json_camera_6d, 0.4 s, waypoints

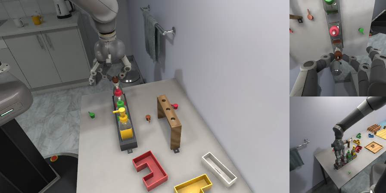R -126 -86 777, 2 69 73, -100 5 -2, 20, tips 0 -21 175, 30 95 176, 0 22 177, -30 97 176. Base. Camera 578, -7 -77 -63
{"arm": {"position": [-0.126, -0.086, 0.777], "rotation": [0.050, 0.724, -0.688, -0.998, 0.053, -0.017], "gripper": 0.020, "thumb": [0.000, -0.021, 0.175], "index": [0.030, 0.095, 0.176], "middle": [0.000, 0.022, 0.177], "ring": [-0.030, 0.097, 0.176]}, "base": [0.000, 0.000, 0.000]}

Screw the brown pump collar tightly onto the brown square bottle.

{"arm": {"position": [-0.125, -0.082, 0.778], "rotation": [0.049, 0.725, -0.687, -0.998, 0.053, -0.015], "gripper": 0.005, "thumb": [0.000, 0.006, 0.162], "index": [0.030, 0.095, 0.176], "middle": [0.000, -0.020, 0.154], "ring": [-0.030, 0.097, 0.176]}, "base": [0.000, 0.000, 0.000]}
